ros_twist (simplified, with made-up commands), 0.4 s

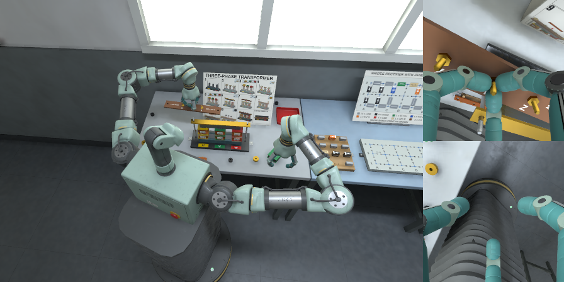R 333 -358 250, 0 0 -100, -94 -33 0, 60, tips 0 -38 147, 33 19 147, -33 19 147. L 516 180 190, 0 1 -100, 96 -27 0, 6, tips 0 11 133, 10 -6 133, -9 -5 133. Base. Camera -287 -358 1175, 52 28 -81, 43 -90 -3

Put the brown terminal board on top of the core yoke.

right_twist: {linear: {x: 0.000, y: -0.001, z: 0.000}, angular: {x: 0.00, y: 0.00, z: 0.00}}
right_gripper: {position: 0.060}
right_thumb: {thumb_x: 0.000, thumb_y: 0.000, thumb_z: 0.000}
right_index: {index_x: 0.000, index_y: 0.000, index_z: 0.000}
right_middle: {middle_x: 0.000, middle_y: 0.000, middle_z: 0.000}
left_twist: {linear: {x: -0.031, y: -0.196, z: 0.071}, angular: {x: 0.01, y: 0.00, z: 0.10}}
left_gripper: {position: 0.000}
left_thumb: {thumb_x: 0.000, thumb_y: 0.000, thumb_z: 0.000}
left_index: {index_x: 0.000, index_y: 0.000, index_z: 0.000}
left_middle: {middle_x: 0.000, middle_y: 0.000, middle_z: 0.000}
cmd_vel: {linear: {x: 0.000, y: 0.000}, angular: {z: 0.000}}
